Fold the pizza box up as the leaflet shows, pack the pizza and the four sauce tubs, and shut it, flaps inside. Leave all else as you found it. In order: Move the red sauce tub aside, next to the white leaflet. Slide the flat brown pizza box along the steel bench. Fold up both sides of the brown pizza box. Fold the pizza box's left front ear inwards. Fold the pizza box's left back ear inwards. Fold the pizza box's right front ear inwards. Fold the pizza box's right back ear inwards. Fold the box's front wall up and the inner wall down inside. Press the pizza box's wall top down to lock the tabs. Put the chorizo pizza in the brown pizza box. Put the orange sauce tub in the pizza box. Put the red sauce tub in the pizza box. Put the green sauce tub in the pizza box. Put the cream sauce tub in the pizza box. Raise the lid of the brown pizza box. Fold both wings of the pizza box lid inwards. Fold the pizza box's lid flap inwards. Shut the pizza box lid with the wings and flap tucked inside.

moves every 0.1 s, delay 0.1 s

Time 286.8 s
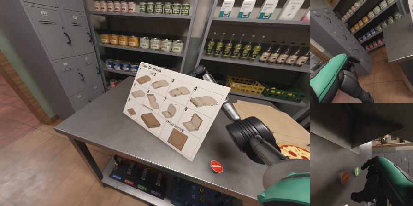C536 R533582401487579560402500479049t515503624i515591626m506544574r490541566l479539560e580565303 L367542275498594534506534406072t515512623i515395624m506456575r490460566l479461560e386575195 E480525

R496532504
R498521502t500504500i500497500
R500515500t500503500i500497500
R501514499i500497500
R501509499i500497500
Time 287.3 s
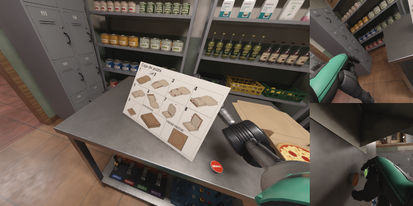C536 R532594403487579560402500479041t515509624i516586626m506544574r490541566l479539560e578569302 L367542275498594534506534406072t515512623i515395624m506456575r490460566l479461560e386575195 E480525

R500503500t500504500i500497500m500500499r500500499l500500499
Rt499501500i499500500m500500499r500499500l501500500
Rt500502500i500498500
Rt500499500i500500499m500500501
Rm500500501
Ri500501500r500501500
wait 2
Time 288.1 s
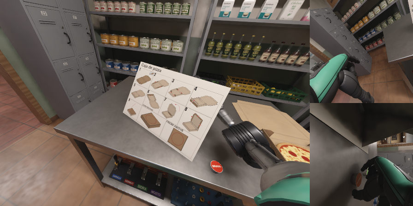C536 R532596402487579560402500479038t515511624i515584625m506544574r490540566l479539560e578570302 L367542275498594534506534406072t515512623i515395624m506456575r490460566l479461560e386575195 E480525

R501499500
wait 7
R500501499t500501500i500499500
R500502498t500507500i500493500
R500502498t500512500i500488500
Rt500511500i500488500
Rt500510500i500488500
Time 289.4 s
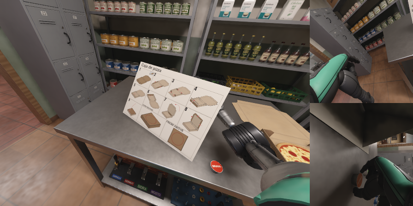C536 R532596402487579560402500479025t515519625i515575626m506544574r490540566l479539560e578570301 L367542275498594534506534406072t515512623i515395624m506456575r490460566l479461560e386575195 E480525

Rt500508500i500495500
Rt500501499i500497499
Rt501505498i501492498m500500498r500500498l500500498
Rt501510497i502487497m500500497r500500497l500500497
Rt501512497m500500497
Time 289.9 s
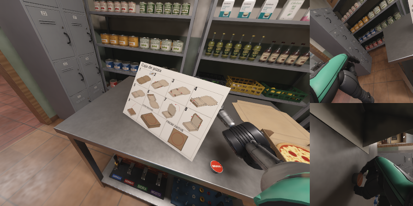C536 R532596402487579560402500479020t515522624i515570625m506544573r490540565l479539559e578570301 L367542275498594534506534406072t515512623i515395624m506456575r490460566l479461560e386575195 E480525

Rt501513497i501487497m500500497r500500497l500500497
Rm500500497r500500497
Rm500500497l501501498
Rm500500497r499500497l501501498
hold
Rm500500497r500500497l500500498
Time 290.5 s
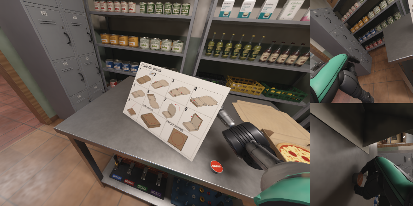C536 R532596402487579560402500479018t516523624i515569625m506544568r490540560l479540554e578570301 L367542275498594534506534406072t515512623i515395624m506456575r490460566l479461560e386575195 E480525

hold
Rt500512498m500500497r500501498l500500498
hold
hold
Rm500501499r500501499l500501499
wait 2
Rr499501499l500501500
hold
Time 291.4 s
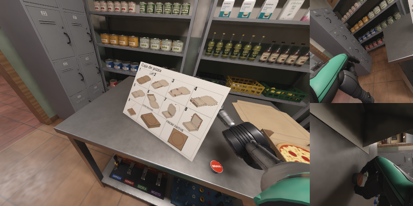C536 R532596402487579560402500479019t515523624i515569625m506545563r490542556l478542551e578570301 L367542275498594534506534406072t515512623i515395624m506456575r490460566l479461560e386575195 E480525

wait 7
R500497499 L500498500
R501485499 L500492500
R504471499 L500485500
R510464496 L500480499
R517467492 L501479499
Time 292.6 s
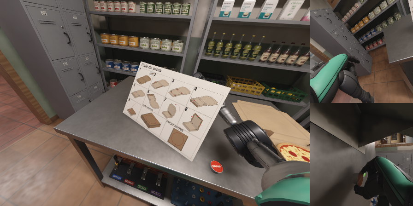C536 R533589402487579560402500479019t515523624i515569625m506545563r490542556l478542551e579569301 L367539275498594534506534406072t515512623i515395624m506456575r490460566l479461560e385573195 E480525

R524473490 L500479499
R529475489 L500479500
R535475486 L500480500
R541472483 L500480500
R546470482 L500480499
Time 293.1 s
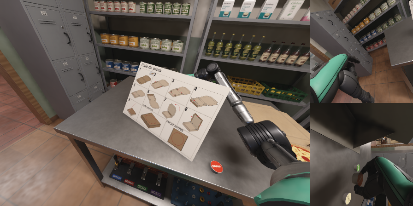C536 R547575396487578561402500479019t515523624i515569625m506545563r490542556l478542551e588565299 L367529275498594534506534406072t515512623i515395624m506456575r490460566l479461560e381563194 E480525

R544470482499500499500e526485488 L500480499
R529480488 L500487499
L500495500
hold
R499500501
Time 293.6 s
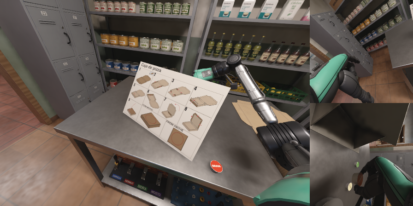C536 R561566390487579560402501479019t515523624i515569625m506545563r490542556l478542551e597560294 L367522275498594534506534406072t515512623i515395624m506456575r490460566l479461560e378556193 E480525

hold
hold
hold
hold
B500500498
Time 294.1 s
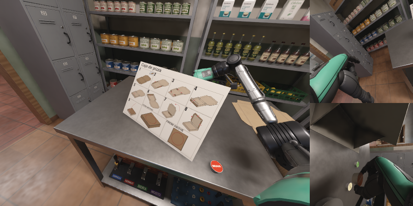C536 R561566390487579560402501479019t515523624i515569625m506545563r490542556l478542551e597560294 L367522275498594534506534406072t515512623i515395624m506456575r490460566l479461560e378556193 E480525

B500502491
B501505482
B501509471
B502511462
L499500500 B503514453
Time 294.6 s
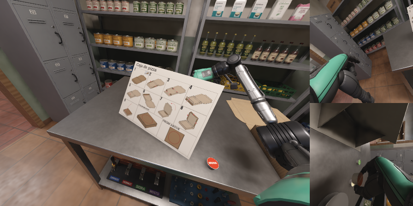C536 R561566390487579560402501479019t515523624i515569625m506545563r490542556l478542551e596560296 L367522275498594534506534406072t515512623i515395624m506456575r490460566l479461560e379556191 E480525

B504516446
B504518438
B504520431
B504522425
B505524421
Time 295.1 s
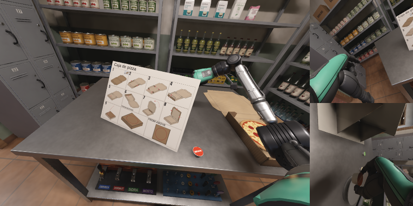C536 R561566390487579560402501479019t515523624i515569625m506545563r490542556l478542551e596560297 L367522275498594534506534406072t515512623i515395624m506456575r490460566l479461560e380556190 E480525

B505524417
B506525413
B506525411
B506526410
B506526411
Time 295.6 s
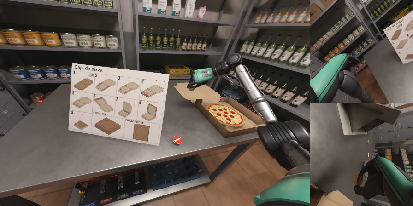C536 R561566390487579560402501479019t515523624i515569625m506545563r490542556l478542551e596560297 L367522275498594534506534406072t515512623i515395624m506456575r490460566l479461560e380556189 E480525

B506526413
B506525416
B505523419
B505522423
B504520429
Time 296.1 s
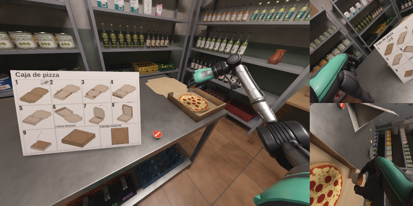C536 R561566390487579560402501479019t515523624i515569625m506545563r490542556l478542551e596560297 L367522275498594534506534406072t515512623i515395624m506456575r490460566l479461560e380556190 E480525

B504519435
B503517443
B503515451
B502512460
B502509468
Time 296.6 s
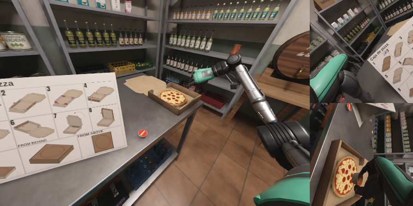C536 R561566390487579560402501479019t515523624i515569625m506545563r490542556l478542551e597560296 L367522275498594534506534406072t515512623i515395624m506456575r490460566l479461560e379556191 E480525

B501506478
B501503488
hold
hold
hold
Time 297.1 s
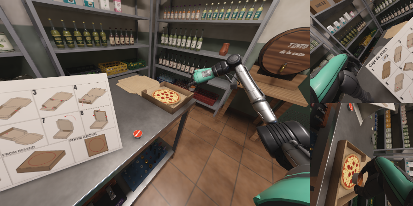C536 R561566390487579560402501479019t515523624i515569625m506545563r490542556l478542551e597560294 L367522275498594534506534406072t515512623i515395624m506456575r490460566l479461560e378556193 E480525

hold
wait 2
R498505507500514500500
R497510514500528500500
R496513518501536500500
R496512519501537500500
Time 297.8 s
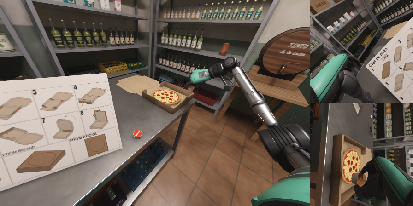C536 R561568393502579561400501502019t515523624i515569625m506545563r490542556l478542551e598562293 L367522275498594534506534406072t515512623i515395624m506456575r490460566l479461560e378556193 E480525

R496512520501537500500
R496512521501537500500
R497512522501537499500
R497512522501537499500
R497511522501537499500
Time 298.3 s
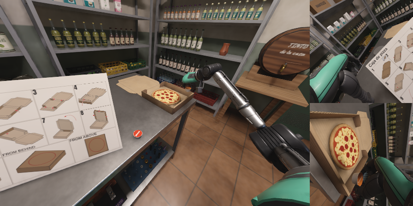C536 R561575403537579548420501560019t515523624i515569625m506545563r490542556l478542551e595564294 L367522275498594534506534406072t515512623i515395624m506456575r490460566l479461560e378556193 E480525

R498511522502537500500
R498511523502537499500
R499510521501535499500
R498506513501523499500
R499502505501510499500
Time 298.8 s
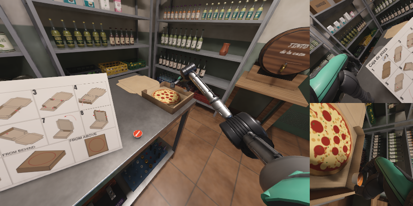C536 R560580413558579519468501595019t515523624i515569625m506545563r490542556l478542551e575564305 L367522275498594534506534406072t515512623i515395624m506456575r490460566l479461560e378556193 E480525

hold
hold
hold
hold
hold
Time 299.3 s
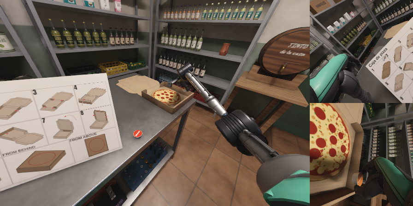C536 R560581413559579517472500596019t515523624i515569625m506545563r490542556l478542551e571563307 L367522275498594534506534406072t515512623i515395624m506456575r490460566l479461560e378556193 E480525

hold
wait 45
R502509500
R503518500
R503525500
R502523500t499512498i502487497r500501500
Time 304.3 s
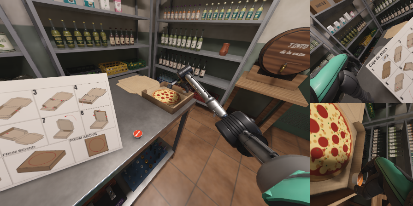C536 R561584413559579517472500596019t515523624i515569625m506545563r490542556l478542551e572564306 L367522275498594534506534406072t515512623i515395624m506456575r490460566l479461560e378556193 E480525

R501520499
R501515499
R501512500
R500511500t502513497
hold
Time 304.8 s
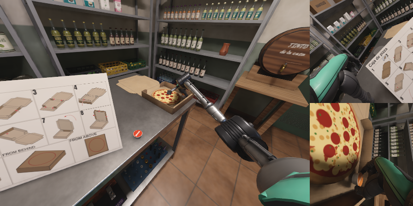C536 R561593413559579517472500596019t513522624i515569625m506545563r490543556l478542551e572568305 L367522275498594534506534406072t515512623i515395624m506456575r490460566l479461560e378556193 E480525

R500503500
hold
hold
hold
hold
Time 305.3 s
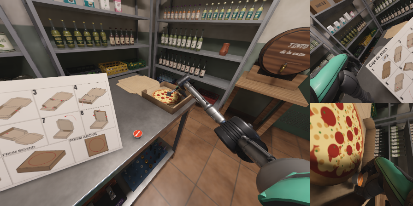C536 R561595413559579517472500596019t514523624i515569625m506545563r490543556l478542551e572568304 L367522275498594534506534406072t515512623i515395624m506456575r490460566l479461560e378556193 E480525

hold
hold
hold
Rt502512498
hold
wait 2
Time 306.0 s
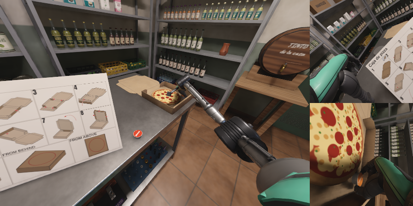C536 R561595413559579517472500596019t514522624i515569625m506545563r490543556l478542551e572568304 L367522275498594534506534406072t515512623i515395624m506456575r490460566l479461560e378556193 E480525

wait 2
Rt502510498i501491498 Lt500493502i500509502
Rt500503499i500497499 Lt500487502i500511502
Rt500499500i500501500 Lt500486501i500509501
Ri500501500 Lt500496500i500506500
Rt500498500i501502500 Lt500498499i500504500
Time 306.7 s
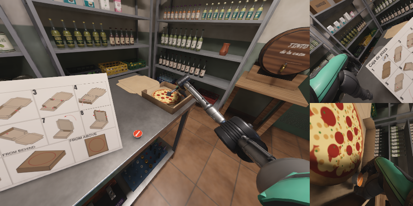C536 R561595413559579517472500596021t515521624i515570625m506545563r490543556l478542551e572568304 L367522275498594534506534406054t515500625i515405625m506456575r490460566l479461560e378556193 E480525

Rt500498500i500502500 Lt500498500i500503500
Rt500495500i500506500m500500502r500499501l500499501 Lt500492501i500507501m500500498r500499499l500499499
Rt500490500i500511500m500499506r500500503l500500503 Lt500498500i500502500m500500499r500499500l500499500
Rt500486500i500515500m500500506r500499504l500499504 Li500499500r500500501
Rt500487500i499513500m500500506r500499503l501498506 Lm500500501l500500501
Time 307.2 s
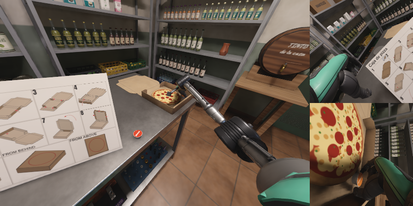C536 R561595413559579517472500596030t515515624i515577625m506544565r490542557l478541552e572568304 L367522275498594534506534406045t515495625i515413626m506456573r490459565l479461559e378556193 E480525

Rm500500505r500497504
Rt500493500i500503500m500499504r500498504l500500502 Lt500501500
Rt500494500r500498503l500500502
Rt500495499m500500501r500500502
R500498499m500500501r500500502 L500500502500502501500
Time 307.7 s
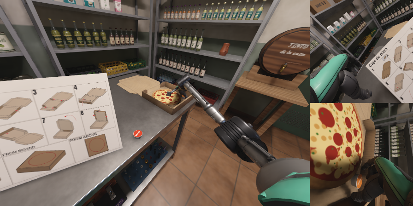C536 R561595413559579517472500596048t515503625i515590626m506543573r490540564l478540558e572568304 L367522275498594534506534406049t515497624i515410626m506456574r490460566l478461560e378556193 E480525

R500492499 L497502516501510507500
R501485499r500501501l501499501 L495505531502518512500
R500481500t499499500 L495505532502518512500
R500482499 L496504525502514510500
R499482499t499500500 L497502520502512508500e498474493
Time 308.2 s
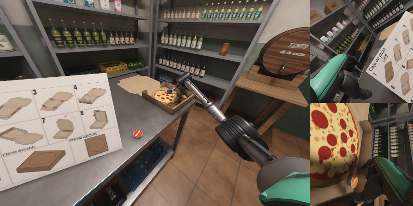C536 R562591413559579517472500596051t516501624i515590626m506543574r490540566l479539560e572567305 L366524284493593536485534407049t515497624i515410626m506456574r490460567l478461560e377550193 E480525

R499482498t500502500 L497502519502512508500e499472491
R496483496499498501500 L496502519502511508500e498483504
R491487489498496502500 L496503521502512508500
R487489484497495503500 L496503525502514509500
R485491481497494503500 L496504526501515510500
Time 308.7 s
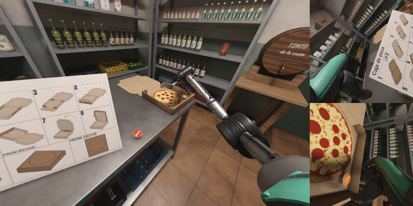C536 R560583411558580518469500595049t515502624i515590626m506543574r490540566l479539560e573565306 L363526294488591540462533414049t515497624i515410626m506456574r490460567l478461560e376543195 E480525

R479493474495492504500 L495505530501517512500
R471496463494488505500 L495506536502521514500
R464498454492485507500 L494507542503524516500
R461499450491484508500e514511489 L493507543503525517500
R459500448490483508500 L493510542502525518500
